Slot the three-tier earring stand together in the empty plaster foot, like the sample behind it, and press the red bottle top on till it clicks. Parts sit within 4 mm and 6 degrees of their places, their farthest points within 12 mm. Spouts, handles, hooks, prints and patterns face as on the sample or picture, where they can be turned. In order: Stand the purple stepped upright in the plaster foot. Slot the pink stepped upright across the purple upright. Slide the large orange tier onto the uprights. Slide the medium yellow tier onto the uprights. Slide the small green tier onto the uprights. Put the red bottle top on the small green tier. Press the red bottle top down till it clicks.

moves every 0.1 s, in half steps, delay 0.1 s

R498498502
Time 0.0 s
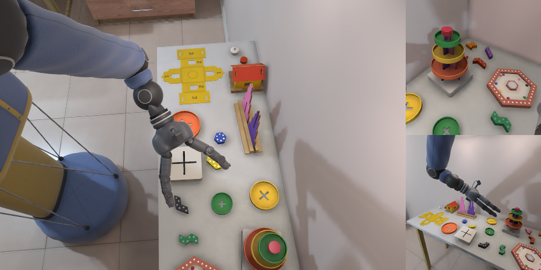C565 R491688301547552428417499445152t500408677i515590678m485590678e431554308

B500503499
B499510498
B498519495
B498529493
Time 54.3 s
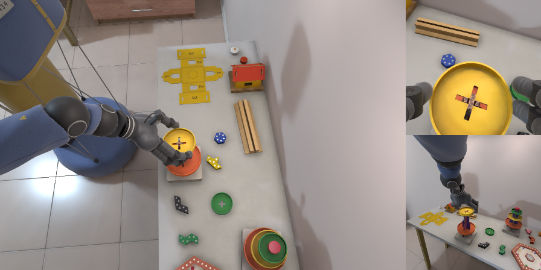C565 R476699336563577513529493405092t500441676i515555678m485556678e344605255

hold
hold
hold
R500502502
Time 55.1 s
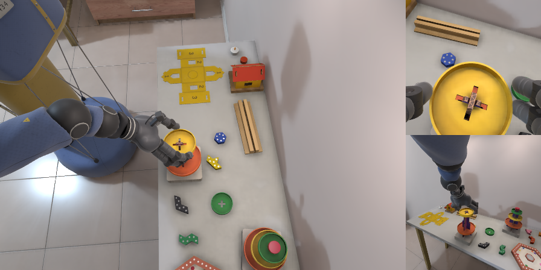C565 R477701336563577513529493405092t500441676i515555678m485556678e345606255

R498542502e502522496
R498542502e504520498
R498542502500500498500e502518498
R500538502e502518498
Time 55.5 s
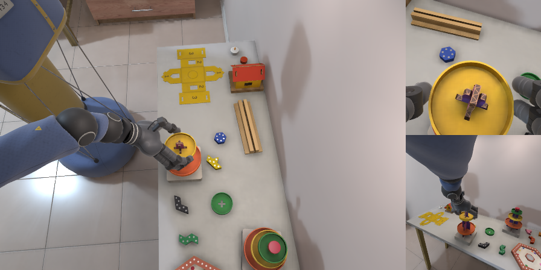C565 R477710336563577513529492405092t500441676i515555678m485557678e346610255

R500530502e504522498
R498522504e502518498
R498514504m500497500
hold
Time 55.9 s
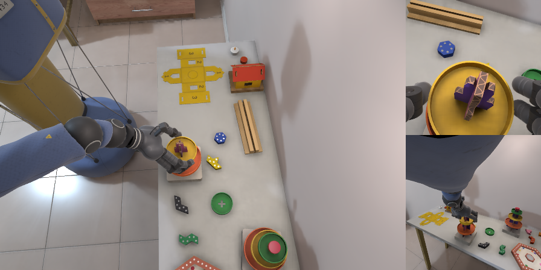C565 R477717336563576513529492405093t500440676i515555678m485557678e348613255

R498498502
hold
Ri500499500
Rm500498500
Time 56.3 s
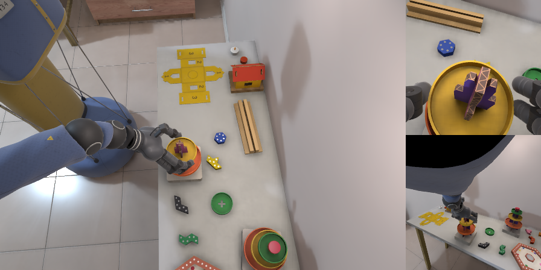C565 R477719336563576513529492405093t500440676i515555678m485557678e348613255

R498498504t500501500i500499500m500499500
R498500504t500499500i500501500m500501500
Rt500497500i500503500m500502500
R496498502t500496500i500505500m500503500
R494496500t500495500i500506500m500504500
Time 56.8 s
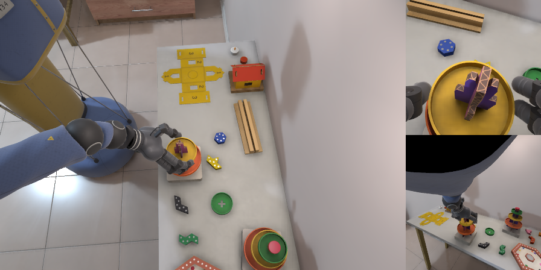C565 R477719336563576513529492405095t500439676i515555678m485558678e348613255

R492496500t500489500i500514500m500511500
R490494500t500490500i500513500m500512500
R484490500m500509500
R476484498
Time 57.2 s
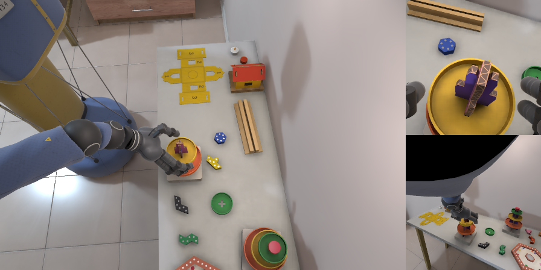C565 R475719336563576513529492405116t500429677i515568679m485568678e346614254

R470480496
R468480494i500501500
R468480494
R474484496
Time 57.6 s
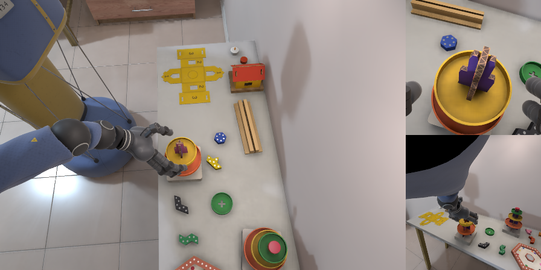C565 R470716334563576513529492405122t500427677i515571678m485572678e339614253

R482488500
R492494502
hold
hold
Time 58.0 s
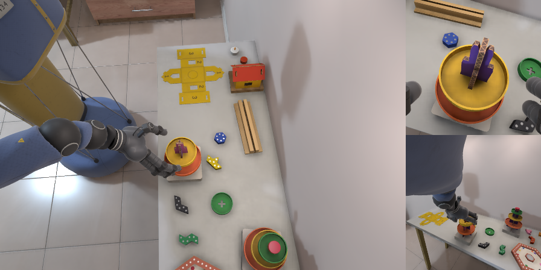C565 R466714334563576514529492405122t500427677i515572678m485572678e335615252

R498496502
hold
hold
R490492500t500509500i500492500m500492500
R480484496t500512500i500489500m500488500
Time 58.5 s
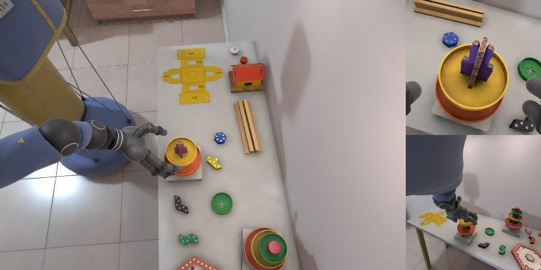C565 R466713334563576513529493405122t500427677i515572678m485572678e335615252

R478466492500504502500t500508500i500496500m500496500e470492496
R482446490500510502500t500501500i500500501m500499500e474480498
R496424484500516502500t500496500i500497500m500497500e490470504
R512412478498520502500t500499500i500496500
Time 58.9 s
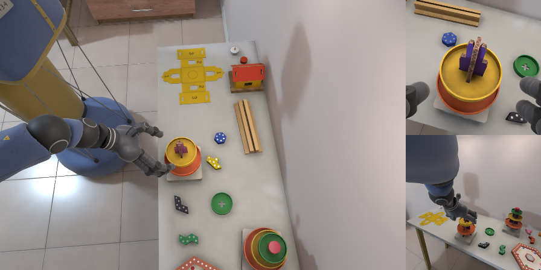C565 R462707331563577512526493404106t500436677i515565679m485564678e330613251

R532412470498524504500t500503500i500497499
R550426464498526504500t500503500i500500499m500499500
R568456457498528504500t500507500i500497500m500495500e560452520
R578490455498528504500t500501500i500499500m500499500e574462523
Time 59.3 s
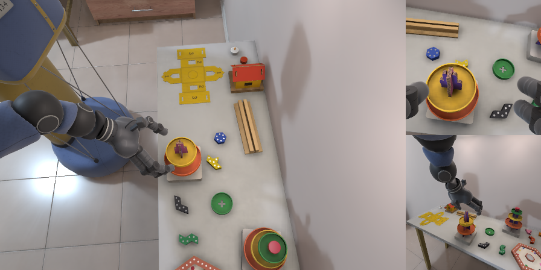C565 R468691324563578501511493401102t500436677i515561678m485561678e334604253

R578528457498526504500t500505500i500495500m500495500e580482523
R570554463498524502500t500499500i500499500m500501500e578500521
R562568467498522502500
R554576474498522500500
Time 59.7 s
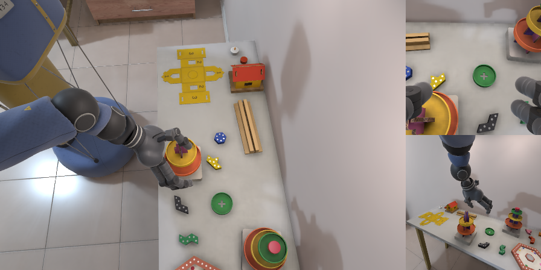C565 R484695314559580490492493401095t500440677i515558678m485557678e351598258

R550582478498518500500i500501500
R546586478498516500500m500501500e570532521
R544588478498514500500e562534519
R542588480498512500500e556540518
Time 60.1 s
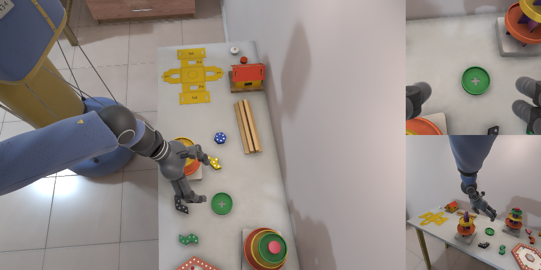C565 R495712308556581481479492403098t500439677i515559678m485559678e366603263

R540590482498508500500e550548516
R536586482500506500500
R530574484500504498500e528568504
R526558488e518566500
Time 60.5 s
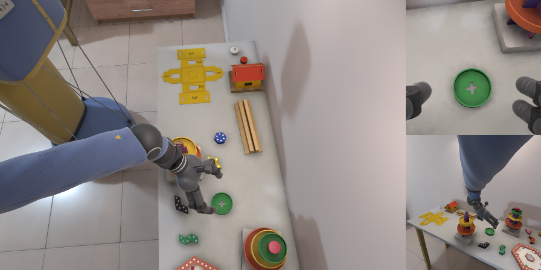C565 R504731303554581477472491404098t500439677i515559678m485559678e378611267

R516542490e512548500
R512526496
R504512500500500500500
hold
